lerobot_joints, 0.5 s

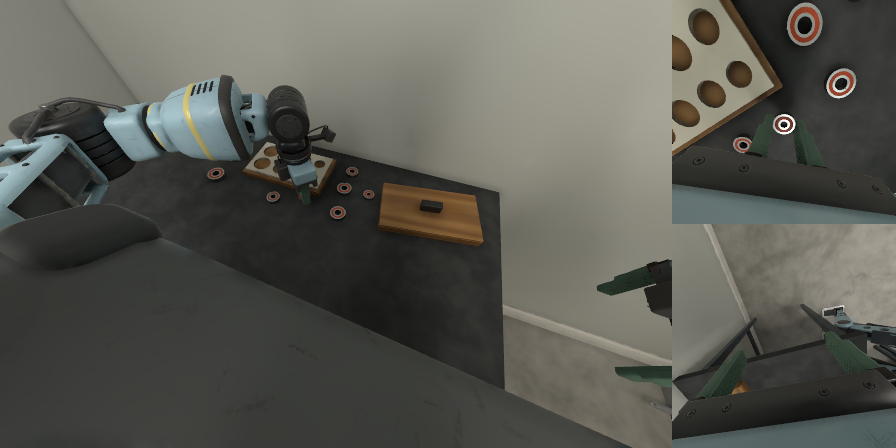R joints 147 71 -118 128 -84 84 -36, 395 -329 909, -1 0 -100, -100 0 1, 110. L joints 104 49 -81 106 80 -90 14, 498 246 826, 0 -1 -100, -68 -74 1, 29. Torso joints 370. Base. Head 23 57. Camera 192 27 1258, 50 21 -84, 39 -92 0
{"right_j1.pos": 147.2, "right_j2.pos": 71.1, "right_j3.pos": -117.9, "right_j4.pos": 127.7, "right_j5.pos": -83.6, "right_j6.pos": 84.0, "right_j7.pos": -35.9, "right_grip.pos": 100, "left_j1.pos": 104.1, "left_j2.pos": 49.4, "left_j3.pos": -81.1, "left_j4.pos": 106.2, "left_j5.pos": 79.7, "left_j6.pos": -89.6, "left_j7.pos": 13.6, "left_grip.pos": 26, "t1.pos": 369.8, "forward.pos": 0.0, "left.pos": 0.0, "turn_left.pos": 0.0, "pan.pos": 22.9, "tilt.pos": 57.2}

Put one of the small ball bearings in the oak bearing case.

{"right_j1.pos": 147.2, "right_j2.pos": 71.1, "right_j3.pos": -117.9, "right_j4.pos": 127.7, "right_j5.pos": -83.6, "right_j6.pos": 84.0, "right_j7.pos": -35.9, "right_grip.pos": 100, "left_j1.pos": 106.3, "left_j2.pos": 44.5, "left_j3.pos": -80.4, "left_j4.pos": 92.4, "left_j5.pos": 80.8, "left_j6.pos": -90.4, "left_j7.pos": 4.6, "left_grip.pos": 22, "t1.pos": 369.8, "forward.pos": -0.2, "left.pos": 0.0, "turn_left.pos": 0.0, "pan.pos": 22.9, "tilt.pos": 57.2}
